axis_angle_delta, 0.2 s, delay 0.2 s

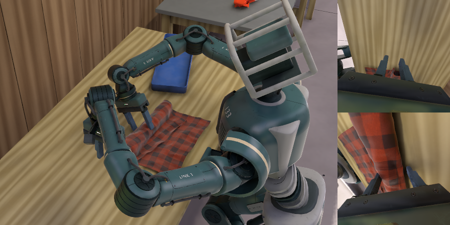R 444 -26 34, -44 5 -90, 89 -11 -44, 68. L 408 276 165, 0 1 -100, 99 -14 0, 30. Base. Camera -130 1099 1093, 30 -72 -62, -92 -40 2

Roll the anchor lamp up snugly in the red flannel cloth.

right position: -0.4 0.0 -0.1; rotation: 0.06 1.00 -0.04 0.6
left position: 0.0 0.0 0.0; rotation: 0.95 0.24 -0.21 0.1
base: 0.0 0.0 0.0
